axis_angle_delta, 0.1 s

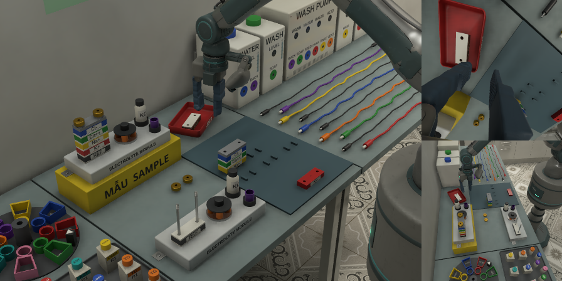R 663 -198 89, 2 0 -100, -100 0 -2, 40. Base. Camera 47 1115 943, 36 -75 -55, -91 -42 -2

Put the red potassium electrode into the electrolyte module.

position: -7.1 2.3 0.0; rotation: 0.01 0.07 -1.00 4.9
base: 0.0 0.0 0.0
